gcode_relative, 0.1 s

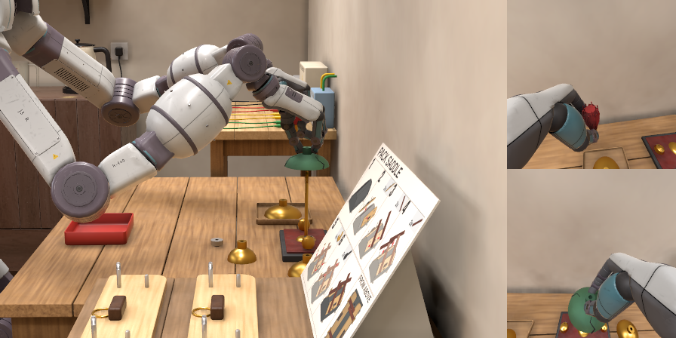R 828 -195 251, 17 37 -91, 91 -41 0, 5, tips 21 41 153, 24 76 155, 9 56 79. L 856 112 254, 4 -40 -91, -100 -9 -1, 0, tips 22 -45 152, 24 -74 154, 9 -56 78. Base. Camera 492 -1942 590, 12 97 -22, 99 -12 0

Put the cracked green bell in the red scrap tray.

T1 G91 G1 X-14.8 Y5.6 Z4.5 A0.0 B0.0 C0.0 S0.0
